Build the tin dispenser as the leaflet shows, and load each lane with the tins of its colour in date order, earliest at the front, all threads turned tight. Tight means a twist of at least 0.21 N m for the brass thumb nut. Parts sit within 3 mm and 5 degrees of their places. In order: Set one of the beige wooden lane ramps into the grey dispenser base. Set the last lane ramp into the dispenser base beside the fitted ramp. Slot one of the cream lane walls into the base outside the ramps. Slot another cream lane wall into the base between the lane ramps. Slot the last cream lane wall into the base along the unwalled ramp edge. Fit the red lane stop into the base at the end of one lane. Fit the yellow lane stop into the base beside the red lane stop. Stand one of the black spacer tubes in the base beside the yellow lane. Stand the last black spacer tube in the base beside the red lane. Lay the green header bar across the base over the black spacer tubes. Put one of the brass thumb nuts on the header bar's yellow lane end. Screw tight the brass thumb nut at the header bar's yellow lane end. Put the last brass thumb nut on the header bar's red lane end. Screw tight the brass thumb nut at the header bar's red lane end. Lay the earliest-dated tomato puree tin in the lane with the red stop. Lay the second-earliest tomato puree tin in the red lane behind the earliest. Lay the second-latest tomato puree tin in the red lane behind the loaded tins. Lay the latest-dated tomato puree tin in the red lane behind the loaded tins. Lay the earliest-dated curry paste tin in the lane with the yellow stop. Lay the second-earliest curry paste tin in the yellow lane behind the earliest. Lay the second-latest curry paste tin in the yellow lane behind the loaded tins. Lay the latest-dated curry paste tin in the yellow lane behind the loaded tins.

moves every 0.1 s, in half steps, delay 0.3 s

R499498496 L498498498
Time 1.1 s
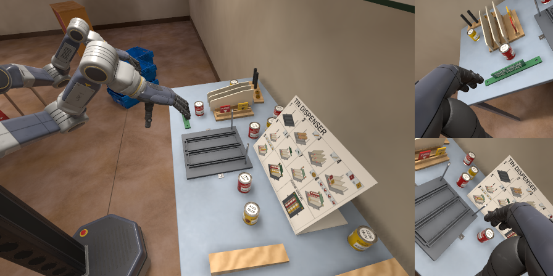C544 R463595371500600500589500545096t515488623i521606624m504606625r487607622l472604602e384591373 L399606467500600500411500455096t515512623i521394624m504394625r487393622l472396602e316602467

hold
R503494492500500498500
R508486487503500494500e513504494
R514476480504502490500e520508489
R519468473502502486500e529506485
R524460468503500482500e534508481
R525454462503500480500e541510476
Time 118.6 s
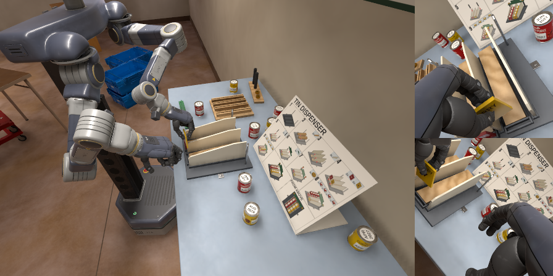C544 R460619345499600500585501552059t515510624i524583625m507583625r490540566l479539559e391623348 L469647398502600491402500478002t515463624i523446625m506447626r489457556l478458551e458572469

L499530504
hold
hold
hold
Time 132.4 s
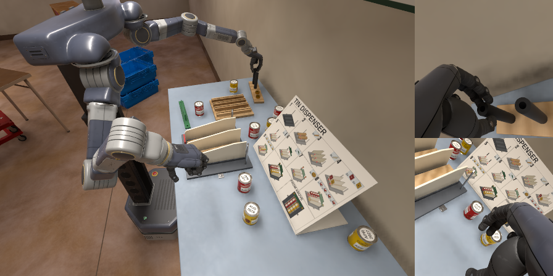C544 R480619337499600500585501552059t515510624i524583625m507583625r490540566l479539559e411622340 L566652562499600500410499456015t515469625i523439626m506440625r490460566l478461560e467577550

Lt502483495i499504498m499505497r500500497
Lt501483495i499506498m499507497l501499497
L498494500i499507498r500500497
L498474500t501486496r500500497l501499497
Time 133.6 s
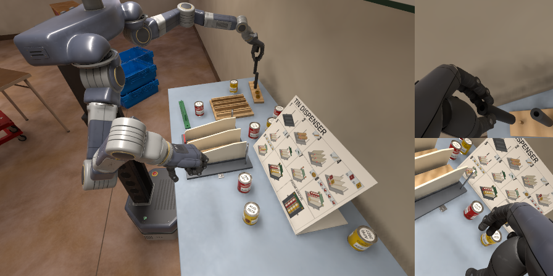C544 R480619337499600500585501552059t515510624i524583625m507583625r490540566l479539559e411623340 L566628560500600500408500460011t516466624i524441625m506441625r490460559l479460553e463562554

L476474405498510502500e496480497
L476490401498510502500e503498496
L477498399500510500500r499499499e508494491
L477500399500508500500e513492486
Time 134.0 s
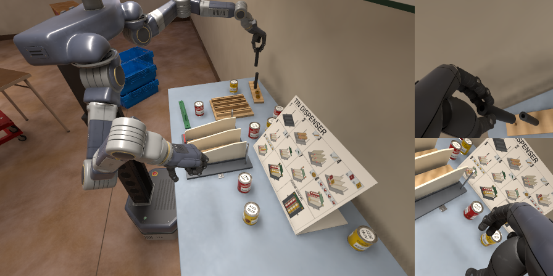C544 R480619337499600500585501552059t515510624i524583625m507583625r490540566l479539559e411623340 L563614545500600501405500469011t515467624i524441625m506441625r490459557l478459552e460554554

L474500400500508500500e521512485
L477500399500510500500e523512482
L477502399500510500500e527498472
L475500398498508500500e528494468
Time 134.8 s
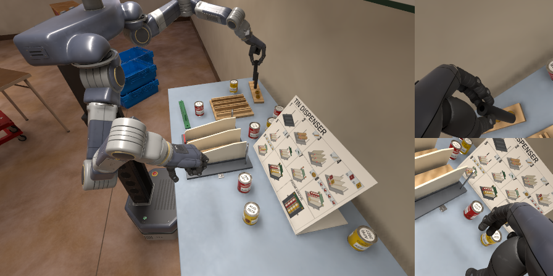C544 R480619337499600500585501552059t515510624i524583625m507583625r490540566l479539559e411622340 L553614499500600500402500482010t515467624i524442625m506441625r490458556l478458551e469553546

L476500401500510500500e533500447
L476500401500508500500e532498443
L476500401498508500500e530502440
L476500401498510500500e529506436
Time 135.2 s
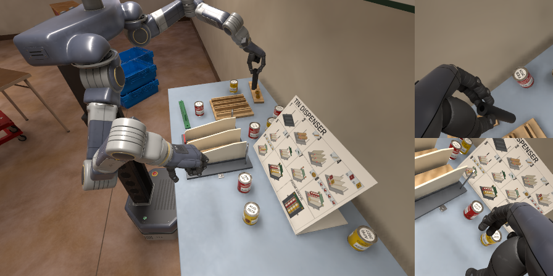C544 R480619337499600500585501552059t515510624i524583625m507583625r490540566l479539559e411623340 L548614476499600500401499490010t515467624i524442625m506441625r490458556l478458551e476552535

L474500400500510500500e528508430
L474500400500508500500e525506425
L476500401500508500500e519504424
L476502403500508498500e515508421
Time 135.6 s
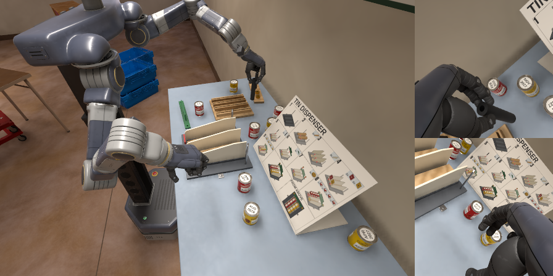C544 R480619337499600500585501552059t515510624i524583625m507583625r490540566l479539559e411623340 L544615453500600500400500497010t515467624i524442625m506441625r490458556l478458551e483552521

L476502403498510498500e511510423
L476500403498510500500
L476500403500508500500
L474500400500508500500e495512410
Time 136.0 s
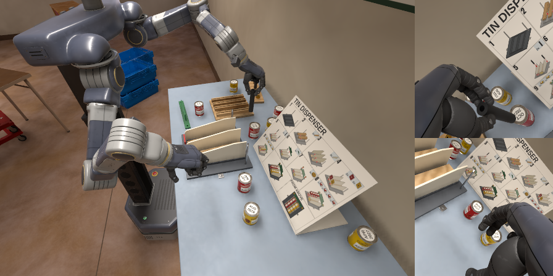C544 R480619337499600500585501552059t515510624i524583625m507583625r490540566l479539559e411623340 L539615430500600501400500503010t515467624i524442625m506441625r490458556l478458551e486554503

L474500400498510500500e491514411
L476500405498510498500e485514410
L478504415500508498500
L483510442
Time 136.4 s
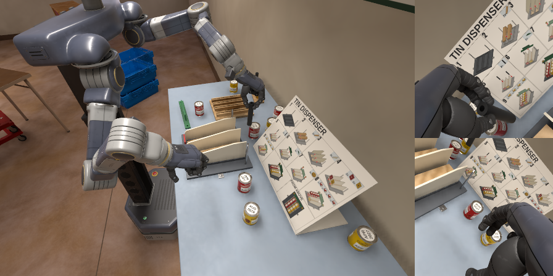C544 R480619337499600500585501552059t515510624i524583625m507583625r490540566l479539559e411622340 L534616407499600501401499510010t515467624i524442625m506441625r490458556l478458551e486557484

L491516470498502500500t502486495m500508496r500499500
L495512491
hold
hold
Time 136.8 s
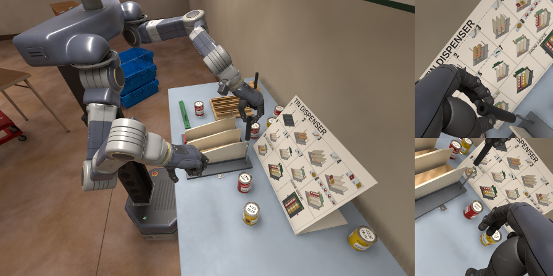C544 R479619337499600500585501552059t515510624i524583625m507583625r490540566l479539559e411623340 L531618391500600501401500515010t515467624i524442625m506441625r490458556l478458551e482560471

L498498502
hold
L502500502502500500500
L504502503
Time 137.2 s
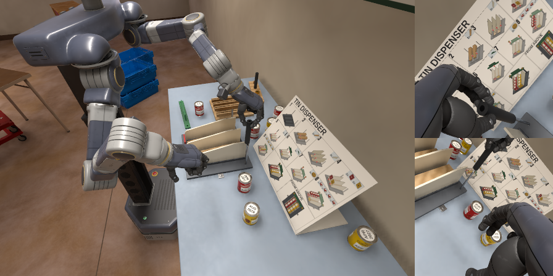C544 R480619337499600500585501552059t515510624i524583625m507583625r490540566l479539559e411623340 L531619390500600500401500515010t516467624i524441625m506441625r490457556l478458551e482561471

L502506502
L500508502
L497508504500500498500
L497506504
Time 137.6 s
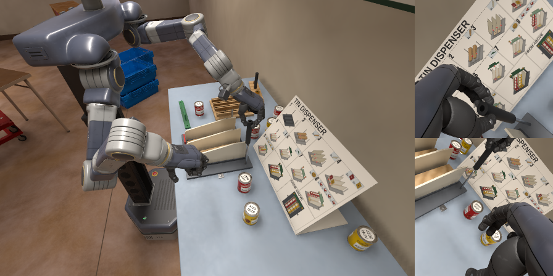C544 R480619337499600500585501552059t515510624i524583625m507583625r490540566l479539559e411623340 L531620390500600501401499515010t516467624i524441625m506441625r490457556l478458551e482562470

L497506504
L498506502
L498504502
hold
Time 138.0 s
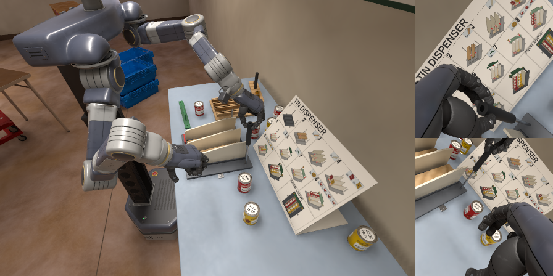C544 R480619337499600500585501552059t515510624i524583625m507583625r490540566l479539559e411623340 L532622390500600501401500515010t516467624i524441625m506441625r490457556l478458551e482563470

hold
hold
hold
hold
L497496506
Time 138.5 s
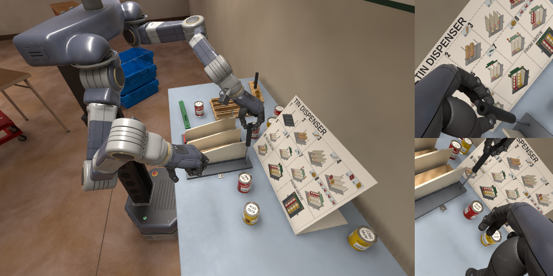C544 R480619337499600500585501552059t515510624i524583625m507583625r490540566l479539559e411623340 L532623390500600501401500515010t516467624i524441625m506441625r490457556l478458551e482563470

hold
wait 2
L498520502
L498544502e497518491
L495562503
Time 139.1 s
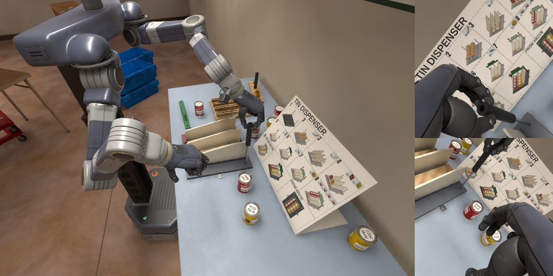C544 R480619337499600500585501552059t515510624i524583625m507583625r490540566l479539559e411623340 L532622390500600501401500515010t516467624i524441625m506441625r490457556l478458551e482563470

L498574502
L498576502
L496574501
L496560501500500500500e491530482
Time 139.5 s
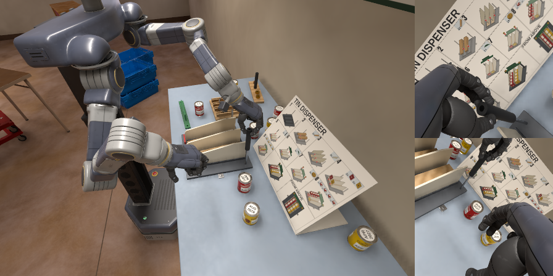C544 R480619337499600500585501552059t515510624i524583625m507583625r490540566l479539559e411623339 L532633390500600502401500515010t516467624i524442625m506441625r490457556l478458551e482569469

L495546503
L495534503t500486495i497508497m500507497
L495526503
L496512501
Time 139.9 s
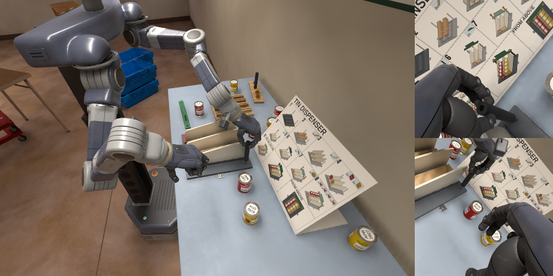C544 R480619337499600500585501552059t515510624i524583625m507583625r490540566l479539559e411622340 L532648390500600502401500515010t516467624i524441625m506441625r490457556l478458551e481576466

hold
hold
Lt500490497i499506498m500506498
Lt500497499i500502499m500502499
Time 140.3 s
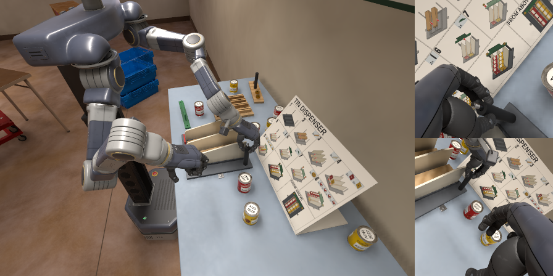C544 R480619337499600500585501552059t515510624i524583625m507583625r490540566l479539559e411623340 L532653390500600502401500515011t515466624i523441625m506441625r490457556l478458551e480578466

Lt500501500i500499500m500499500
Lt500502500i500498500m500498500
Lt500503500i499497500m500497500
Lt500505500i499496500m500496500
Lt500512500i500487500m500486500r500502503l501502502
Lt500515501i500481500m500481500r500503504l500501503
Li501486500m500486500r500502506l501502506
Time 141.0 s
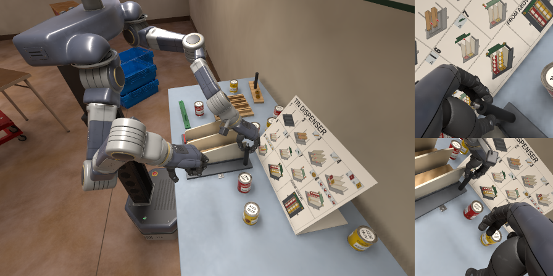C544 R480619337499600500585501552059t515510624i524583625m507583625r490540566l479539559e411623340 L531653390500600502401500515017t515469624i523437625m506438625r490457556l478458551e480578466

Li501494500m500494500
Ll500500503
Li500501500r500500502l500500502
Lr500500502l500500502
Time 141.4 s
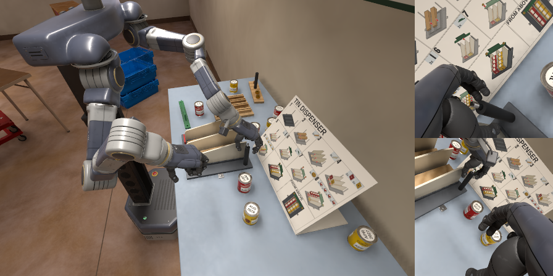C544 R480619337499600500585501552059t515510624i524583625m507583625r490540566l479539559e411623340 L531653390500600502401500515048t515483625i523420625m506420625r490460561l478460556e480578466

Lr500500502
L497494504r500500502
L497474504
L499452506
L503434521500496500500
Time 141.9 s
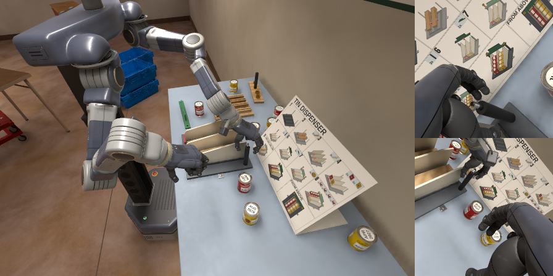C544 R480619337499600500585501552059t515510624i524583625m507583625r490540566l479539559e411623340 L531653390500600502401500515049t515485625i524421625m506420625r490460565l478461559e480578466

L507430542500494502500e520456540
L514452571500494502500e524462563
L520478595500494500500e525476581
L523492605500494500500e519482589
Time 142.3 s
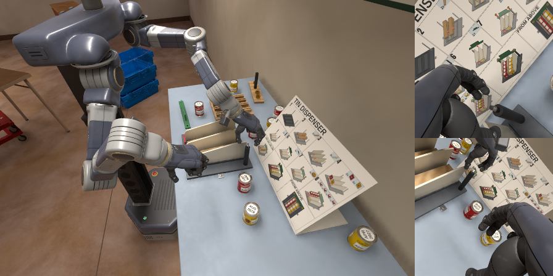C544 R480619337499600500585501552059t515510624i524583625m507583625r490540566l479539559e411623340 L532640394500600501401500513049t515485625i524421625m506421625r490460566l478461559e483571472

Re500498500 L521498605500494500500e513488588
L521498603500494500500e508492587
L521500603500494500500e502492582
L521502605500494500500e496492583
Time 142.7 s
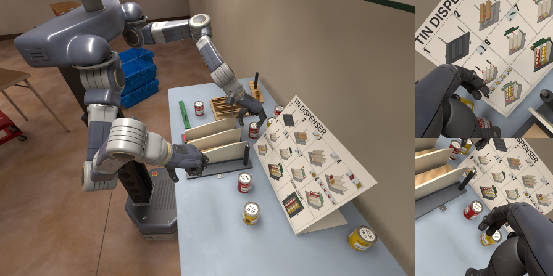C544 R480619337499600500585501552059t515510624i524583625m507583625r490540566l479539559e411623339 L537637416500600501400500508049t515485625i524421625m506421625r490460566l478461559e488566492

L521500605500494500500e490490582
L521500605500494502500e487494577
L521500603500494502500e484496572
L523500603500494500500e480496568
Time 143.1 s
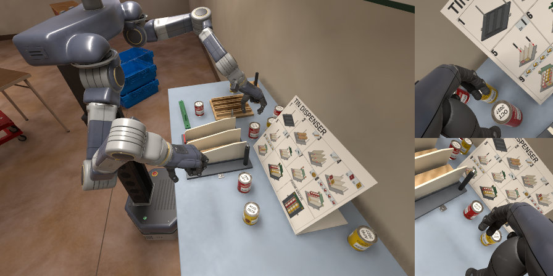C544 R480619337499600500585501552059t515510624i524583625m507583625r490540566l479539559e411623340 L542638439500600501400500503049t515485625i524421625m506421625r490460566l478461559e487563511

L521502605500494500500e476498567
L521500605500494500500e473496564
L521500605500494500500e471500560
L523500605500492500500e470504556
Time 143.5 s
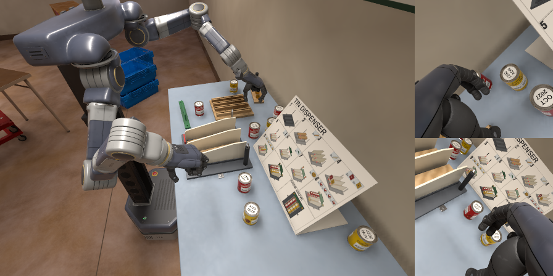C544 R480619337499600500585501552059t515510624i524583625m507583625r490540566l479539559e411622340 L547638463499600501400499499049t515485625i524421625m506421625r490460566l478461559e482562527

L523500603500492500500e472502548
L521500603500494500500e470502546
L521500605500494500500e471504542
L521502605500494498500e471508538
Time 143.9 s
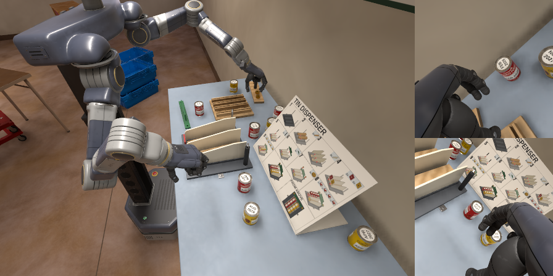C544 R480619337499600500585501552059t515510624i524583625m507583625r490540566l479539559e411622340 L553638486499600501400499493049t515485625i524421625m506421625r490460566l478461559e475562540

L521500603500494498500e474510532
L521500603500494500500e477512527
L521500603500494500500e480516523
L521500603498494500500e480520521
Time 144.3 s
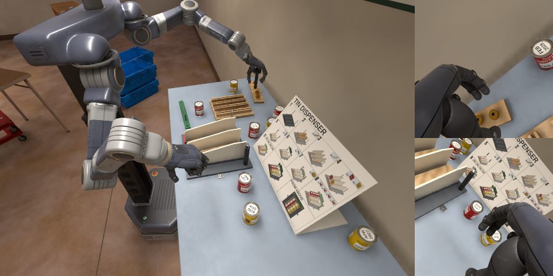C544 R480619337499600500585501552059t515510624i524583625m507583625r490540566l479539559e411623340 L557639509500600501401500489049t515485625i524421625m506421625r490460566l478461559e468564549

L521500603500494500500e490522512
L521502601500494500500e493524507
L519502590500494498500
L513510565
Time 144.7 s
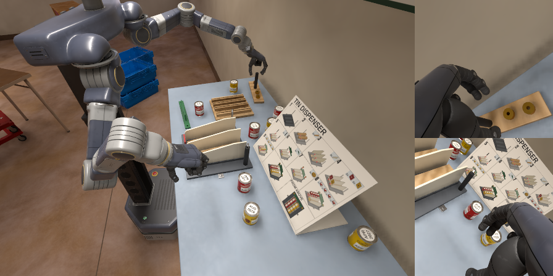C544 R480619337499600500585501552059t515510624i524583625m507583625r490540566l479539559e411623340 L562639532499600500401499484049t515485625i524421625m506421625r490460566l478461559e464568553

L506516538500498500500
L502510514500498500500
L499502504
hold
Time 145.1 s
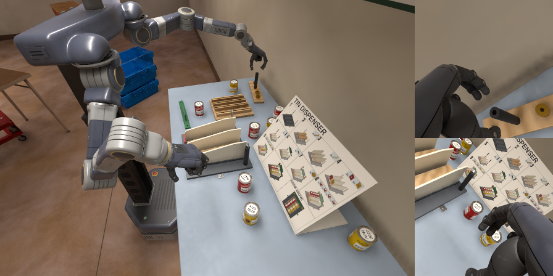C544 R480619337499600500585501552059t515510624i524583625m507583625r490540566l479539559e411623340 L566641547499600499402499481049t515485625i524421625m506421625r490460566l478461559e464573553

L496498499
L496500499t500495500i500504500m500504500
L498510498i500505500m500505500
L501520494502500498500t500495500i500505500
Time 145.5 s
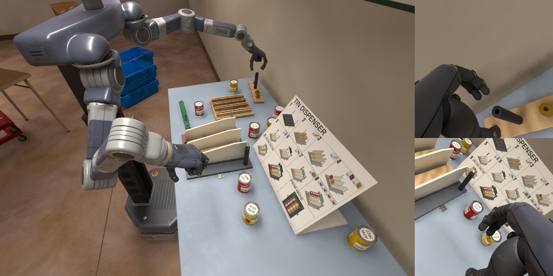C544 R480619337499600500585501552059t515510624i524583625m507583625r490540566l479539559e411623340 L566642547499600500402499481049t515485625i524421625m506421625r490460566l478461559e464573553

L501528494t500495500i500505500m500505500
L498532498t500495500i500505500m500505500
L496530501t500495500i500505500m500505500
L498524502t500495500i500505500m500505500e503508492
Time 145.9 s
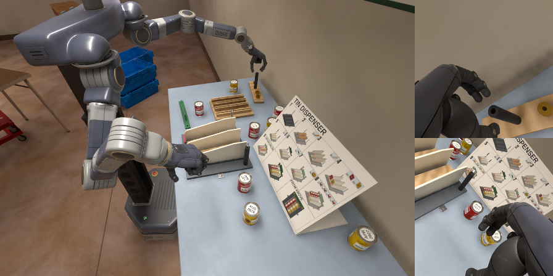C544 R480619337499600500585501552059t515510624i524583625m507583625r490540566l479539559e411623340 L566646547500600501402500481038t515479625i524426625m506426625r490460566l478461559e465576552

L498512500t500495499i500505500m500505500
Lt500494499i500505500m500505500
Lt500495500i500505500m501505500
Li500505500m501505500
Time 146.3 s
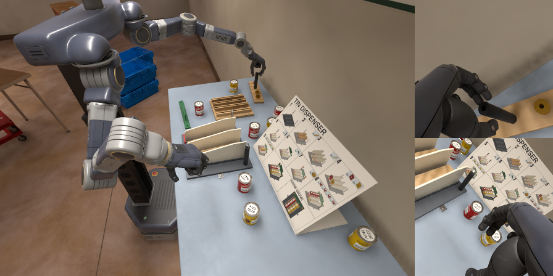C544 R480619337499600500585501552059t515510624i524583625m507583625r490540566l479539559e411622340 L566651547500600501402500481026t515474625i524433625m506432625r490460566l478461559e465578551

Lt500497500i500505500m500505500
Lt500496500i500505500m500505500
Lt499500500i500505500m500503500
Lt500499500i500501500m500501500
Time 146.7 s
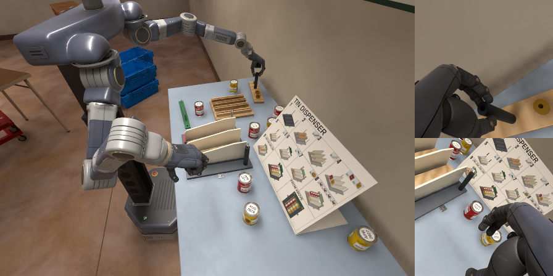C544 R480619337499600500585501552059t515510624i524583625m507583625r490540566l479539559e411622340 L566651547500600501402500481016t516469625i524439625m507438625r490460566l478461559e465578551

Lt500492498i499502499m500503499
Lt501485495i499504498m499505497r500500497l501500497
Lt501487496
Li499506498m499507497r500500497
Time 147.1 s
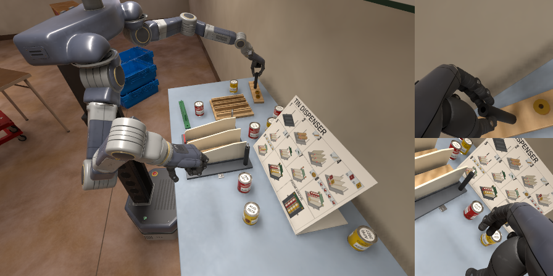C544 R480619337499600500585501552059t515510624i524583625m507583625r490540566l479539559e411622340 L566651547500600501402500481014t515469625i524441626m507440626r490460566l478461559e465578552

L498500500r500500497l501499498
L498500498m500507498l501499498
Lr500500497l500500498
Lt501488497i499506498r500499497l500500498
hold
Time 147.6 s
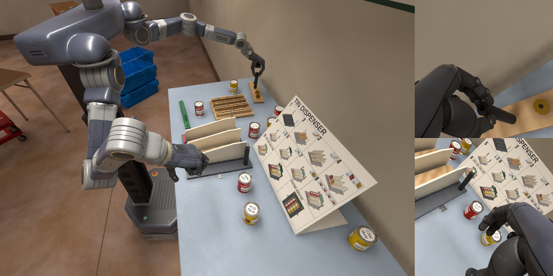C544 R480619337499600500585501552059t515510624i524583625m507583625r490540566l479539559e411622340 L566652547500600501402500481011t515467624i524441625m506440625r490460562l479460556e466578551

Lr500499497l500499498
L496488499t501487496l500499498
L496466499i499507498m500507497r500499498
L490452486l500499499
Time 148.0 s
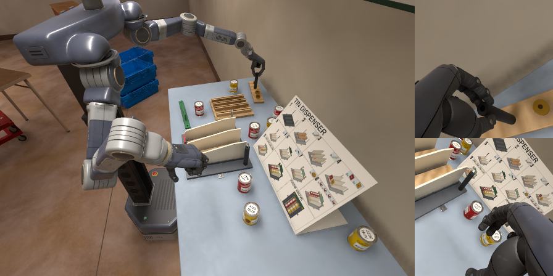C544 R480619337499600500585501552059t515510624i524583625m507583625r490540566l479539559e411622340 L567651546500600501402500481011t515467624i524441625m506440626r490459559l479460553e466578551

L477450457t501486496r500499499l500499499
L465456431r499499499e490450509
L459464420t502485495e493452505
L456470411t502484495i498508497m500508496e498462500
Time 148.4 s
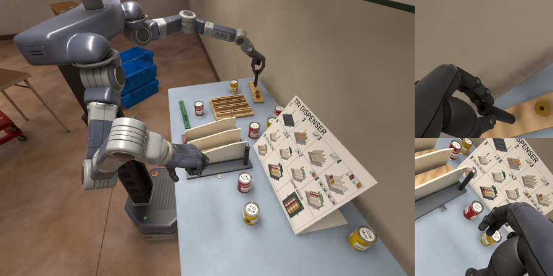C544 R480619337499600500585501552059t515510624i524583625m507583625r490540566l479539559e411622340 L565644544500600501402500481011t515467624i524441625m506440626r490458556l478458551e464572554

L456474411r500499500e503462492
L456476411e506466489
L456474411e511474486
L456474411e513474482
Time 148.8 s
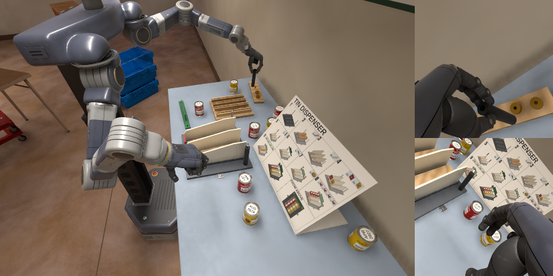C544 R479619337499600500585501552059t515510624i524583625m507583625r490540566l479539559e411622340 L557637525501600501402501481011t515467624i524441625m506441625r489457556l478458551e463562554

L454474411e516474478
L456474411e521476471
L456474413e524480468
L456474411e524482466
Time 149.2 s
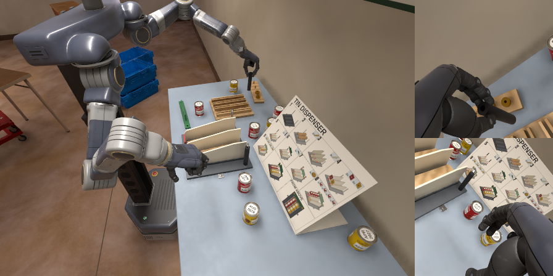C544 R480619337499600500585501552059t515510624i524583625m507583625r490540566l479539559e411622340 L547631506501600501402501481011t515467624i524442625m506441625r490457556l478458551e465555550

L456474411e527482460
L456474413e528484456
L456474413e529484450
L454476411e530486444
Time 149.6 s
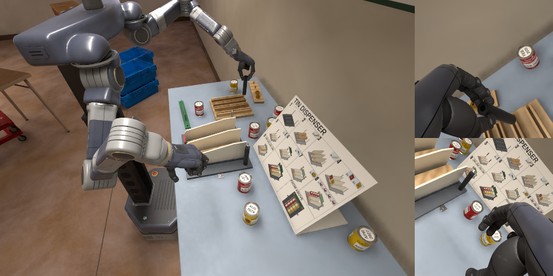C544 R480619337499600500585501552059t515510624i524583625m507583625r490540566l479539559e411622340 L538626485501600501402501481011t515467624i524442625m506441625r490457556l478458551e471551542

L456474413e529488440
L458476416e527490438
L457478418e525494437
L466486435e519496446
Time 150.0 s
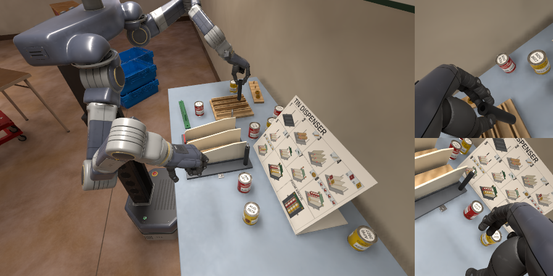C544 R480619337499600500585501552059t515510624i524583625m507583625r490540566l479539559e411623340 L529620465500600501402501481011t515467624i524442625m506441625r490457556l478458551e477547530

L478504462t503484495e512502466
L489510484
hold
hold
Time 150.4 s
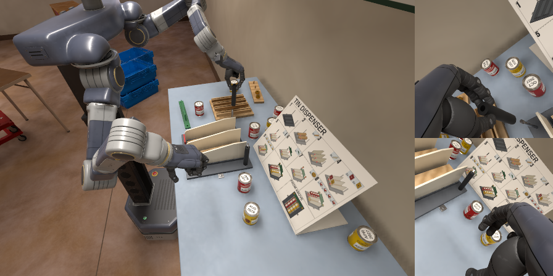C544 R480619337499600500585501552059t515510624i524583625m507583625r490540566l479539559e411622340 L521617449500600501402501481011t515467624i524442625m506441625r490457556l478458551e481546518

L497500504498500500500
L498500502
hold
L498500502
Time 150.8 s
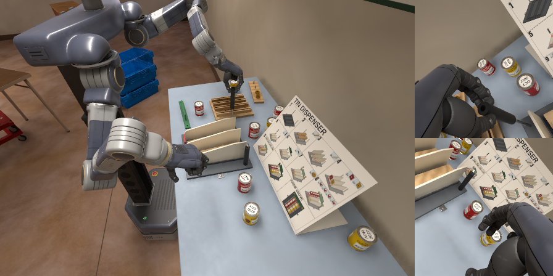C544 R480619337499600500585501552059t515510624i524583625m507583625r490540566l479539559e411623340 L520618448500600501402500481011t516467624i524441625m506441625r490457556l478458551e482547518

L497506504
L497510504498500498500
L497510504
L498508502
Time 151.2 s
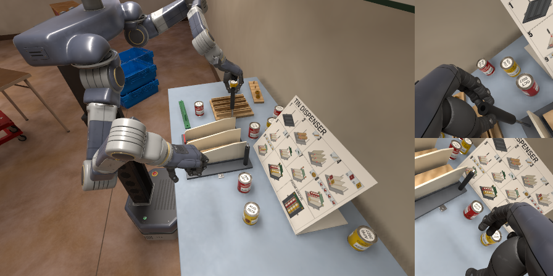C544 R480619337499600500585501552059t515510624i524583625m507583625r490540566l479539559e411623340 L520619448500600500402500481011t516467624i524441625m506441625r490457556l478458551e482547518

L498508502
L498508502
L498506502
L498504502
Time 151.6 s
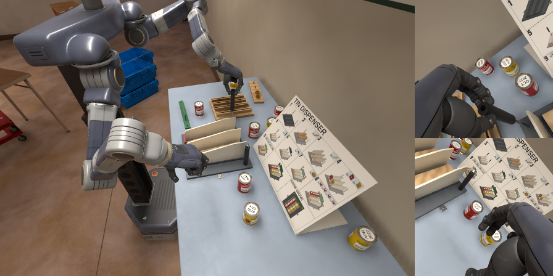C544 R480619337499600500585501552059t515510624i524583625m507583625r490540566l479539559e411623340 L521621448501600500402501481011t516467624i524441625m506441625r490457556l478458551e482549518

hold
hold
hold
hold
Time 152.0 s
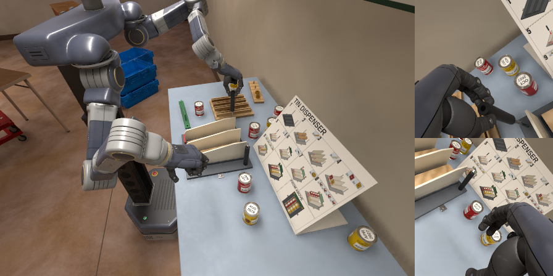C544 R480619337499600500585501552059t515510624i524583625m507583625r490540566l479539559e411623340 L521622448501600500402501481011t516467624i524441625m506441625r490457556l478458551e483549518

L497500504
hold
hold
L497498504
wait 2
L498520502
L498542502e508520491
L498560502e510528490
L497572504e512540488
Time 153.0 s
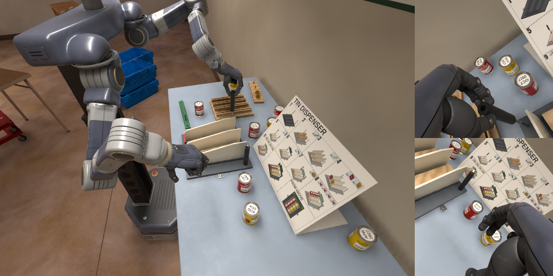C544 R480619337499600500585501552059t515510624i524583625m507583625r490540566l479539559e411623340 L521623448501600500402501481011t516467624i524441625m506441625r490457556l478458551e483551518

L497576504e512548490
L497574504e510546490
L497562504e507534485
L498546502e504524487
